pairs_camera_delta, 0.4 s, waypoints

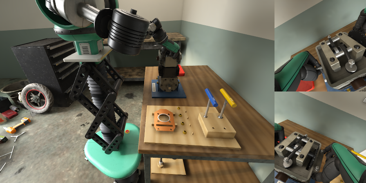R 195 -187 762, 7 66 75, 99 3 -11, 45, tips 15 7 125, 12 89 127, 7 45 63, -10 43 56, -22 42 51. L 209 -244 912, 2 95 32, -100 -1 8, 0, tips 8 -54 119, 18 -44 121, 6 -46 62, -10 -43 56, -22 -42 51. Base. Camera 1242, -6 -86 -51

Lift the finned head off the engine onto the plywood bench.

R: position x=+0 y=-22 z=-7 rotation rx=-1.9 ry=-0.3 rz=-1.1 grip=-15 thumb thumb_x=+5 thumb_y=+52 thumb_z=-16 index index_x=+7 index_y=-45 index_z=-7 middle middle_x=+0 middle_y=+0 middle_z=+0 ring ring_x=+0 ring_y=+0 ring_z=+0 little little_x=+0 little_y=+0 little_z=+0 | L: position x=+0 y=-17 z=-12 rotation rx=-2.5 ry=+1.7 rz=-0.3 grip=+1 thumb thumb_x=+12 thumb_y=-32 thumb_z=-22 index index_x=+7 index_y=+32 index_z=-24 middle middle_x=+0 middle_y=+0 middle_z=+1 ring ring_x=+0 ring_y=+0 ring_z=+0 little little_x=+1 little_y=+1 little_z=+1 | base forward=+0 left=+0 turn_left=+0.0
